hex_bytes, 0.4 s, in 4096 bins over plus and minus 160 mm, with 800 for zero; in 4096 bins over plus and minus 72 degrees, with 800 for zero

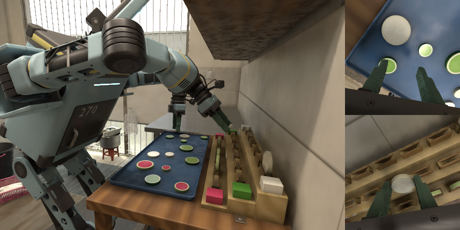R 203 168 634, 65 73 -22, -43 11 -89, 40. L 26 247 861, -3 100 -7, 23 -7 -97, 51. Base. Camera 310, 1 21 98, 100 -3 0

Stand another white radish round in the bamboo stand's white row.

9BF62EACC86CA47712A627556E68F484766F76588D800800800
